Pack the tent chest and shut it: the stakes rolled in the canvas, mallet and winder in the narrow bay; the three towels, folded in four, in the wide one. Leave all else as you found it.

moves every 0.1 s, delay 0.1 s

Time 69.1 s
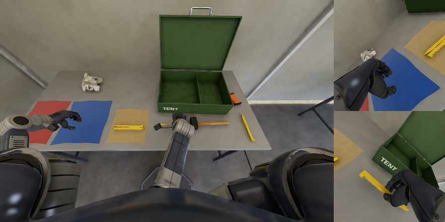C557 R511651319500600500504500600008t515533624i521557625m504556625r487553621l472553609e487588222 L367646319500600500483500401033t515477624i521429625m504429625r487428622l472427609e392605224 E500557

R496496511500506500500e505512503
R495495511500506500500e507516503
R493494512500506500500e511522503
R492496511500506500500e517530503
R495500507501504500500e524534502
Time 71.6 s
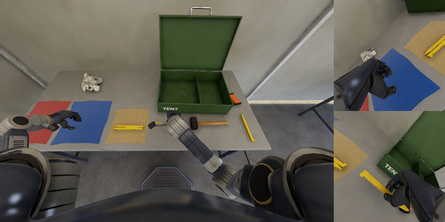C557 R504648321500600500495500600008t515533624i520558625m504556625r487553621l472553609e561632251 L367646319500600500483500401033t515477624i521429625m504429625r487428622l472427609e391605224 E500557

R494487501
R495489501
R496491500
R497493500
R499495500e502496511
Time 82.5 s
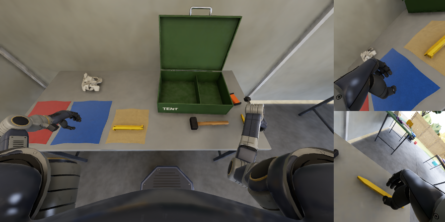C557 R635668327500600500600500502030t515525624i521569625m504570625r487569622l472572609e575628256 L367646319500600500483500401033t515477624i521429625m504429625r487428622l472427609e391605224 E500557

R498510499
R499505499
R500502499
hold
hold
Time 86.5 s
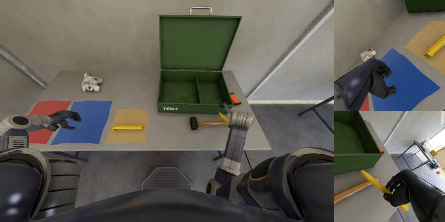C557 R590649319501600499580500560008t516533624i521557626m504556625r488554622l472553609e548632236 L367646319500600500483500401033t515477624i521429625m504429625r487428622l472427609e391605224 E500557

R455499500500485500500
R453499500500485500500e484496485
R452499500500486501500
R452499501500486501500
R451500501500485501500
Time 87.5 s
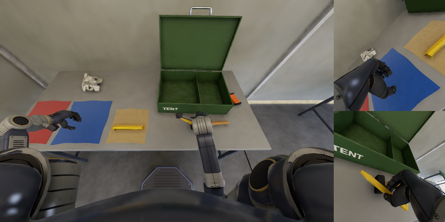C557 R539649321501600500540500592008t515533624i521557626m504556625r488554622l472553609e545631227 L367646319500600500483500401033t515477624i521429625m504429625r487428622l472427609e391605224 E500557

R452499501500489501500
R452500501500489501500
R452501501500489501500
R451502502500489501500
R450502503499489501500
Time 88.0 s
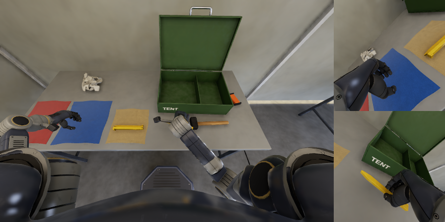C557 R509650322501600500518500598008t515533624i521557626m504556625r488554622l472553609e562631254 L367646319500600500483500401033t515477624i521429625m504429625r487428622l472427609e391605224 E500557

R448501504499490501500
R448501504500490501500
R448502504500490501500
R450503505500491501500
R452504505500492501500e473483530
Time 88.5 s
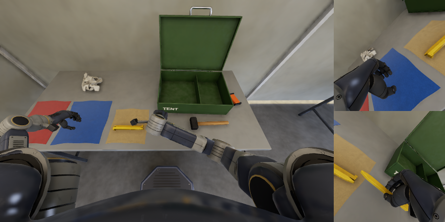C557 R481651324501600499500501600008t515533624i521557626m504556625r488554622l472553609e554623279 L367646319500600500483500401033t515477624i521429625m504429625r487428622l472427609e391605224 E500557

R455504504500493501500e472483525
R458504504500495501500e471485519
R461505503500496501500e471487514
R464505503e472487510
R466506503500498501500e472487506
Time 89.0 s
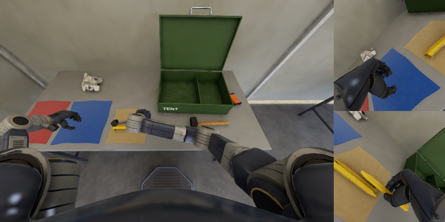C557 R458654326501600499491501600008t515533624i521557626m504556625r488554622l472553609e538615289 L367646319500600500483500401033t515477624i521429625m504429625r487428622l472427609e392605224 E500557

R467509502e472487503
R469510501e472488501
R472510501e474488500
R477509501501499501500
R483507501
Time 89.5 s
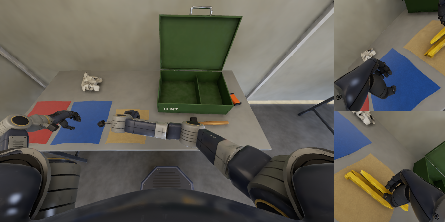C557 R443659327501600499490501599008t515533624i521557626m504556625r488554622l472553609e525609290 L367646319500600500483500401033t515477624i521429625m504429625r487428622l472427609e392605224 E500557

R490505500
hold
hold
hold
hold
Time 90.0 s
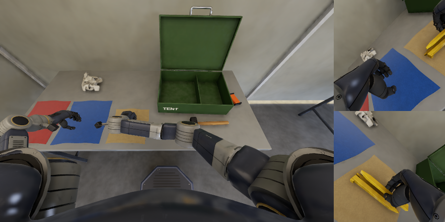C557 R439661328500600500489500599008t515533624i521557626m504556625r488554622l472553609e520607289 L367646319500600500483500401033t515477624i521429625m504429625r487428622l472427609e392605224 E500557

R499502499
R497504499
R496506499
R496507499500501500500
R497507499
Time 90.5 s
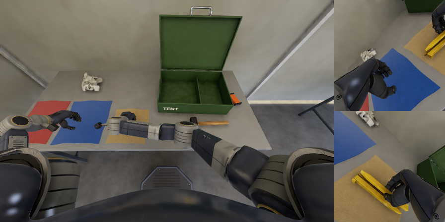C557 R437664328501600500489500599008t515533624i521557626m504556625r488554622l472553609e518606288 L367646319500600500483500401033t515477624i521429625m504429625r487428622l472427609e392605224 E500557

R497505499t498520493m500496498r500496498
hold
hold
hold
Rt499510497i500493498m500498499r500498499
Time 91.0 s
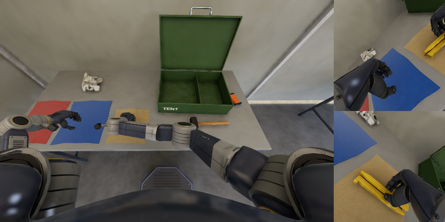C557 R436666328501600500490500599009t515533624i521557626m504556625r487554622l472553609e516606287 L367646319500600500483500401033t515477624i521429625m504429625r487428622l472427609e392605224 E500557

R501500499t500501500i500501500m500500501r501500500
Rt500499500i500502500m500502500r500502500l500502500
Rt500498500i500503500m500503500r500503500l500503500
Rt500497499i500503499m500504499r500504500l500505500
Rt500496500i500506500m500506500r500509500l500507500
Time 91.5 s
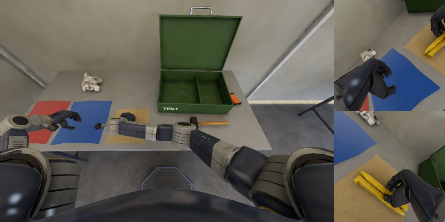C557 R436666328501600500490500599014t515531624i521560626m504559626r487557622l472555609e516606287 L367646319500600500483500401033t515477624i521429625m504429625r487428622l472427609e392605224 E500557

Rt500498500i500505500l499510500
Rt500500501i500503500l500507500
Rt500501500l500506500
hold
hold
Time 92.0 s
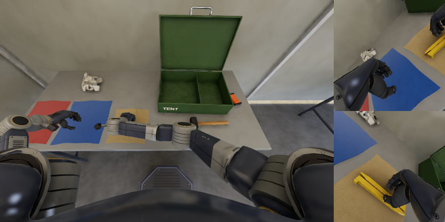C557 R436666328501600500490500599020t515529624i521565625m504564626r487565622l472567609e516606287 L367646319500600500483500401033t515477624i521429625m504429625r487428622l472427609e392605224 E500557

R502490498t500499500m500501500r500501500l500501500 L506499497i500499500l500499500
R503481498t500498500i500502500m500503500r500502500l500502500 L510500495500501500500t500502500m500499500r500499500l500498500
R504481498500499500500 L515500494500502500500i500499500
R505487497t500497500i500503500m500503500r500503500l500503500 L519501493500502500500i500499500m500498500r500498500
R508493492500497500500 L524504491500503500500i500499500
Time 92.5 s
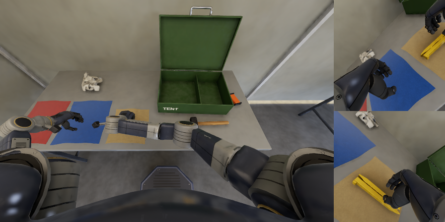C557 R437659327500600500489500599025t515527624i521567625m504567626r487567622l472569609e518606289 L373647317500600500481500402036t515479624i521428625m504428625r487427622l472425609e394606221 E500557

R512498488500495500500t500496500i500503500m500503500r500503500l500504500 L529506489500504500500i500499500l500499500
R517500483500493500500 L536508488500506500500i500499500e519513490
R520500479500492500500t500497500i500504500m500503500r500503500l500503500 L540510487500507500500t501501500i500499500m500499500r500499500
R522500476500490500500t500498500m500503500l500502500 L542512487500507500500
R523500474500490500500t500497500i500503500m500503500r501504500l500503500e530516494 L542513487499507500500i500499500l500499500
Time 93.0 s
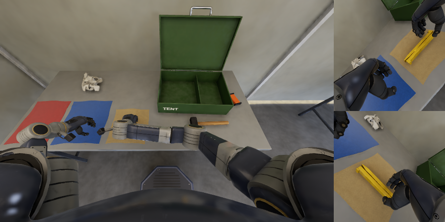C557 R445659318500600500475500597033t515523624i521571625m504571626r487571622l472574609e531614287 L392652311500600501471500404038t515480624i521427625m504426625r487426622l472424609e405613214 E500557

R523500475500490500500 L540513488499507500500t500501500
R522500477499491500500t500497500i500502500m500502500l500503500 L538511489500506500500
R519500479499492500500 L532509490500505500500
R515500483500493500500 L526508492500505500500
R508500490 L515504495
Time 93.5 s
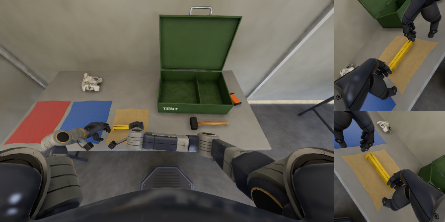C557 R455659307500600500461500592039t515520624i521574625m503574626r488574622l472577609e543621283 L409658306499600500461500408040t515480624i521426625m504426625r487425622l472423609e414617210 E500557

L505501498
R501500500
hold
hold
hold
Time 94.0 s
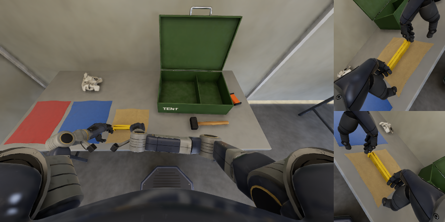C557 R457659306500600500459500591039t515519624i521574625m503574626r488574622l472577609e546622281 L412659306500600500460500409040t515480624i521426625m504426625r487425622l472423609e415617208 E500557

R502500499 L502499499 B500501500
R503500499 L503499499 B500502500
R503499499 L503499499 B500503500
R504499499 L504500499 B500503500
R505500499 L505500500 B500504500
R506500500 L506499500 B500505500
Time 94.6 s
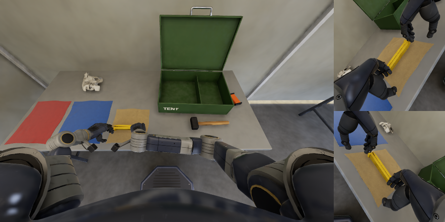C557 R458659306500600500459500591039t515519624i521574625m503574626r488574622l472577609e547623280 L413659306500600500460500409040t515480624i521426625m504426625r487425622l472423609e416617208 E500557

R506499500 L506499499 B500505500
R506499499 L506499499 B499506500
R508500499 L508499499 B499507500
R509500499 L509499499 B500507500
R509499499 L508500499 B500508501
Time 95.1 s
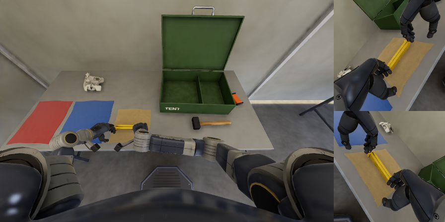C557 R461659306500600500459500591039t515519624i521574625m503574626r488574622l472577609e550624278 L416659306500600500460500409040t515480624i521426625m504426625r487425622l472423609e417617208 E500557

R510499500 L510500500 B500509501
R510500500e508501498 L510499500 B500509500
R510500499e508501497 L510499499 B500509500
R511499500 L512499499 B499510500
R512499499 L512499500 B499511500
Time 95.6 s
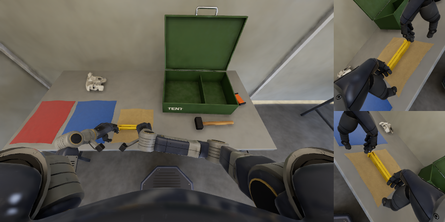C557 R466659306500600500459500591039t515519624i521574625m503574626r488574622l472577609e554626274 L421659306500600500460500408040t515480624i521426625m504426625r487425622l472423609e418618207 E500557

R512500499 L512499500 B499512500
R512500500 L512500500 B500512500
R513499501 L512500500 B500512501
R514500500 L514499500 B500512501
R514500499 L514499499 B499513500
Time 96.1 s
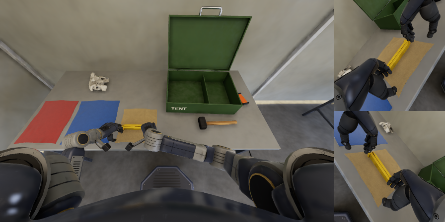C557 R473659307500600500459500591039t515519624i521574625m503574626r488574622l472577609e559628268 L427659306499600500460500408040t515480624i521426625m504426625r487425622l472423609e419619208 E500557

R514499499 L514499499 B499513500
R514499499 L514499499 B499513500
R515500500 L514499499 B500514500
R515500500 L515499500 B500514500
R515500500e506502483 L515500501 B500514501
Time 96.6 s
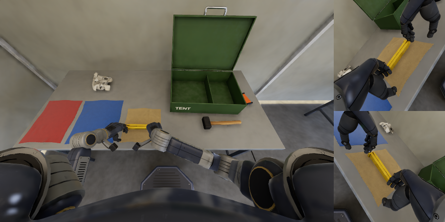C557 R480659307500600500459500591039t515519624i521574625m503574626r488574622l472577609e562630258 L435659307499600500460500408040t515480624i521426625m504426625r487425622l472423609e420619208 E500557

R516500500500500499500e506501484 L516500500 B499515501
R515499500e506501486 L516499499 B499515500
R514499499500500500500e510499492 L515499499 B499514500
R515499499e515497499 L515499500 B500514500
R516500500e519495505 L516499500 B500515500
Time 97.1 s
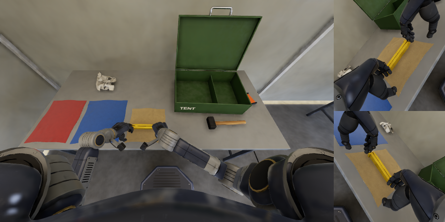C557 R488659308500600500459500591040t515519624i521574625m503574626r488574622l472577609e568630253 L443659307499600500460500408040t515480624i521426625m504426625r487425622l472423609e421620209 E500557

R516500500e520494509 L516500500 B499515500
R515500500 L515500500 B499515501
R515500499 L514499499 B499515501
R515499499 L514499499 B500514500
R515500500 L515500500 B500514500
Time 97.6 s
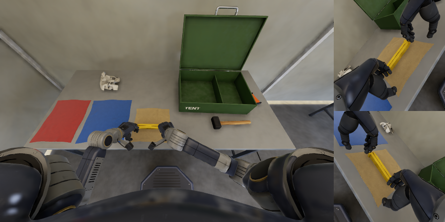C557 R496659308500600500459500591040t515519624i521574625m503574626r488574622l472577609e579626257 L451659307499600500460500408040t515480624i521426625m504426625r487425622l472423609e422621210 E500557

R515500500 L515500500 B499514500
R515500499 L514499500 B499514500
R513499499 L514499499 B500513500
R513499500 L514499499 B500513501
R514500500 L513500500 B499513501
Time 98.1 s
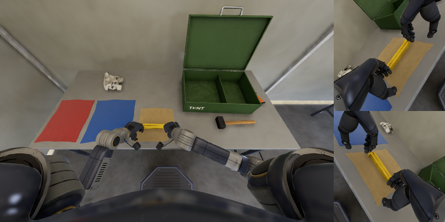C557 R504659308500600500459500591040t515519624i521574625m503574626r488574622l472577609e588621258 L459659308499600500460500409040t515480624i521426625m504426625r487425622l472423609e423623213 E500557

R513500499 L513500500 B499513500
R512499499 L512500499 B500512500
R512499500 L512499499 B500512500
R511500500 L512500500 B499511500
R511500499 L511500500 B499511500
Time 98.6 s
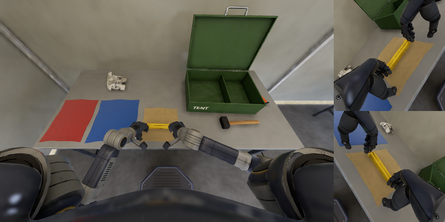C557 R510659308500600500459500591040t515519624i521574625m503574626r488574622l472577609e595617257 L465659308499600500460500408040t515480624i521426625m504426625r487425622l472423609e424624215 E500557

R511499499 L510499499 B500510501
R510500499 L510499499 B500510501
R509500500 L509500500 B500509500
R508500500 L509499500 B500508500
R508499499 L508499499 B500508500
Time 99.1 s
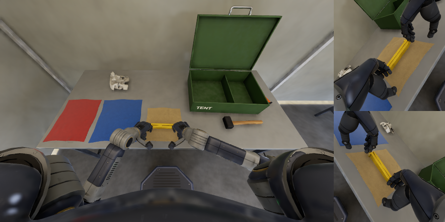C557 R515659309500600500459500591040t515519624i521574625m503574626r488574622l472577609e600614256 L470659308499600500460500409040t515480624i521426625m504426625r487425622l472423609e426625217 E500557

R508499499 L507499499 B499507500
R507500499 L506500499 B499507500
R505500499 L506500499 B500506500
R505499499 L506500499 B500505500
R505500500 L505500500 B500504500
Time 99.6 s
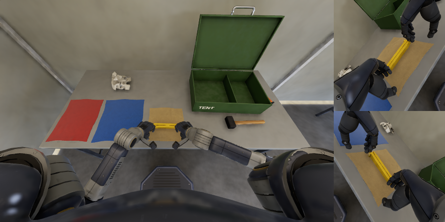C557 R519659309500600500459500591040t515519624i521574625m503574626r488574622l472577609e604610255 L474659309499600500460500409040t515480624i521426625m504426625r487425622l472423609e427626219 E500557

R504500500 L504499499 B500504500
R503500499 L503499499 B500504500
R502499499 L502499499
R501499499 L501500499 B500502500
hold
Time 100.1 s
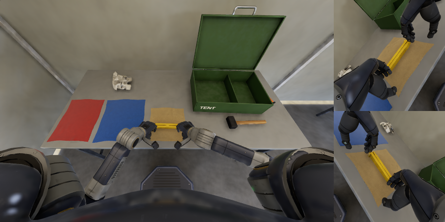C557 R521659309500600500459500591040t515519624i521574625m503574626r488574622l472577609e605609254 L476659308499600500460500408040t515480624i521426625m504426625r487425622l472423609e427627220 E500557

R501500499
hold
hold
hold
R501507499501504500500t500501500i500499500m501499499r500499499l501498500 L498508500501496500500t500498500i500501500m500501500r500501500l500501500
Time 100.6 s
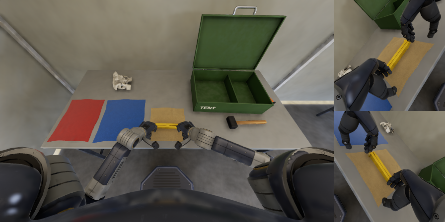C557 R521659309500600500459500591040t515519624i521574625m503574626r488574622l472577609e605609254 L476659309499600500460500409040t515480624i521426625m504426625r487425622l472423609e427627220 E500557

R502516499501509501500r500498499l501497500 L497516501501492499500t500494499i500503499m500502499r500502500l500502500
R502520499502510501500t501506499i500497499m500498499 L497520501501491499500t500497500i500501500m500501500
R502519499502508500500t500502500i500498500m500499500l500499500 L497520501501492499500t500490498i500505499m500503499
R501516499501505500500t501507499i500496499m500499500 L498517501t500499500i500500501m500501500
R501513500t501512498i500493499m500497500 L499513500501499500500t500492499i500504500m500503500
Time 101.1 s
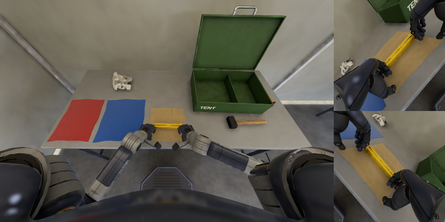C557 R523669309500600502472498596033t515523624i521571625m504572625r488573621l473574609e602613248 L475669310501600501472501404028t515473623i521430625m504429625r487427622l472425609e426626218 E500557

R500511500t500498500i500501500m500500501 L499511500t500506501i500498500m500500501
R500509499 L499510499i500499500
R500507499m500501500 L499506499
R500504499 L500504499m500499500
Rt500499501
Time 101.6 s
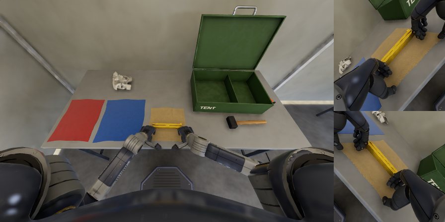C557 R523673309500600502472498596034t515522624i521572625m504572625r488573621l473574609e601614248 L475673310500600502472502404035t515478624i521428625m504429626r487427622l472425609e426625217 E500557

hold
hold
R500501499t500501500r500494500l500494500 Lt500498500i500501500m500501500r500506500l500507500
Rt501508499i500496500m500498500 Lt501491499i500505499m500503499
Rt500501500i500501500m500500501r500496500l500496500 Lt502483496i500509498m500505498
Rt501511497i500495499m500497499r500498500l500499500 Lt503471491i500515496m500509497r500503500
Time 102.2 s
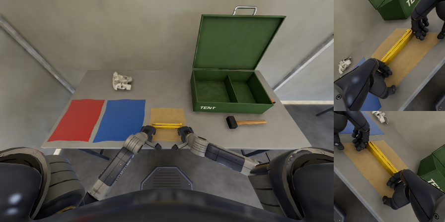C557 R523673309500600502472498596028t515527624i521570625m504571625r488567621l473569609e601614248 L475673310500600502472502404024t516471623i521433624m504431625r487433622l472432609e426625217 E500557

Rt502521494i500489498m500494498r499498500l500498500 Lt503474490i499514496m500509498r500503500l500502500
Rt502524492i500487497m500492498 Lt498513504i500494502m500498502r500498500l500497500
Rt501515495l500498500 Lt498522507
Rt498482505i500507502m500503502r500504500l500503500 Lm500494502
Rt498477507m500505502 Lt499509502
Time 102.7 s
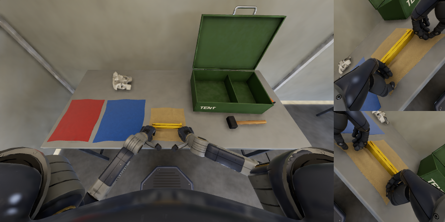C557 R523673309500600502472498596002t516545619i521560623m504564624r487566621l472568609e601614248 L475673310500600502472502404023t515471623i521432625m504432625r487432622l472429609e426625217 E500557

Lt500506501
Lt500506501
Rt500494501i500501500
Rt499497501i500499500m500499500r500498500l500499500 Lt500503501r500502500l501502500
Rt499497501 Lt500496500i500502500m500502500r500505500l501506500
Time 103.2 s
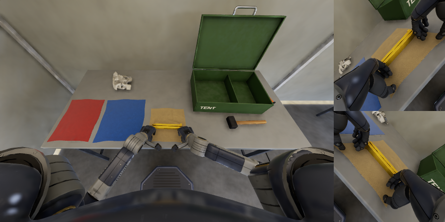C557 R523673309499600502472498596026t516527624i521568625m504568625r487569621l472571609e601614248 L475673310500600502472502404028t515474624i521432625m504431625r487431622l472429609e426625217 E500557

Rt499500501i500497500m500497500r500497500l500497500 Lt500488497i500506499m500503499
Rt500506499i500497499m500498499r500494500l500494500 Lt502478493i500511497m500506498l500504500
Rt500501500i500499500m500498500r500498500l500498500 Lt502473489i499514495m500508497r500503500l500502500
Rt500508498i500497499m500498499r500495500l500495500 Lt501485495i500508498m500506499l500502500
Rt500500501i500499501m500498501r500500501l500500499 Lt499502502i500500501m500502500r500503500l500502500
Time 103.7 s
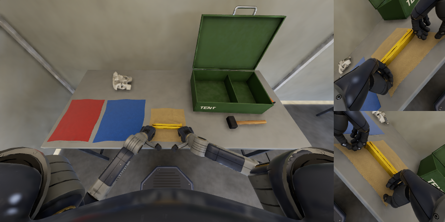C557 R523673309499600502472498596020t515530624i521565625m504565625r487564621l472566610e601614248 L475673310500600502472502404000t517452617i520442622m504439623r487437622l473435609e426625217 E500557

Rt500503499i500499500m500499500r500497500l500497500 Lt499517507i500493503m500496502
Rt501511497i500495499m500497499r500497500l500498500 Lt499518506i500495502m500496502r500497500l500497500
Rt500497501i500499500m500499500r500501500l500502500 Ll500497500
Ri500501501
Rm500501501 Lt500505501
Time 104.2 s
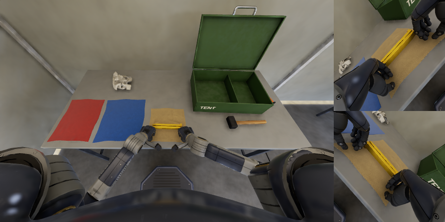C557 R523673309500600502472498596012t515535623i521562625m504563625r487563622l472565609e601614248 L475673310500600502472502404016t515467624i521437625m504436625r487436622l473434609e426625217 E500557

Rt500499500i501500500r500495500l500495500 Lt500499500i500501500m500501500r500506500l500505500
Rt500506498i500496498m500498499 Lt500492498i500504499m500502499
Rt501510497i500494498m500497499 Lt501485496i500507498m500504499
Rt500508498l501498500 Lt502482494i500508497m500504498
Rt501512496i499494499m500496499 Lt503479491i499511496m500506498l500501500
